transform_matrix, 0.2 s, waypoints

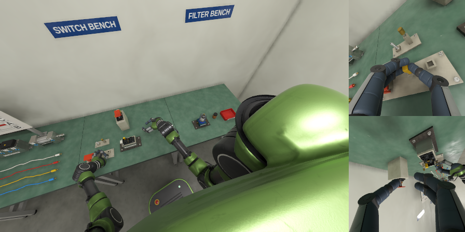R 580 -76 981, 54 61 -58, -74 67 1, 30, tips 0 -24 145, 12 23 147, -12 23 147. L 620 301 847, 83 0 -55, -39 -71 -58, 1, tips 0 11 144, 12 -4 145, -12 -12 147. Base. Camera 95 -36 1732, 50 -29 -82, -51 -86 0
right matrix: -0.392 -0.742 0.544 0.580 -0.426 0.670 0.608 -0.076 -0.816 0.006 -0.578 0.981; gripper: 0.030; thumb: 0.000 -0.024 0.145; index: 0.012 0.023 0.147; middle: -0.012 0.023 0.147
left matrix: 0.394 -0.387 0.834 0.620 -0.700 -0.714 -0.001 0.301 0.596 -0.583 -0.552 0.847; gripper: 0.001; thumb: 0.000 0.011 0.144; index: 0.012 -0.004 0.145; middle: -0.012 -0.012 0.147
base: 0.000 0.000 0.000

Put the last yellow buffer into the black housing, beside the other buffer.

right matrix: -0.391 -0.742 0.544 0.580 -0.425 0.670 0.608 -0.076 -0.816 0.006 -0.578 0.981
left matrix: 0.394 -0.387 0.834 0.620 -0.700 -0.714 -0.001 0.301 0.596 -0.583 -0.552 0.867; gripper: 0.000; thumb: 0.000 0.005 0.142; index: 0.012 -0.002 0.144; middle: -0.012 -0.003 0.144
